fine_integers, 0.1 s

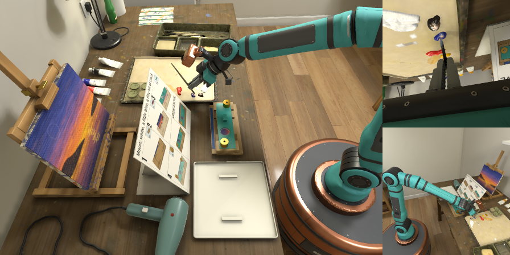R 675 -410 64, 67 -17 -72, 24 97 0, 5. Base. Camera 811 361 763, -10 -62 -78, -98 21 -4
67464,-41001,6440,2907,23570,-1192,548,0,0,0

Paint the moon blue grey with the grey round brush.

66191,-42457,6917,3236,23547,-1314,0,4,-6,0
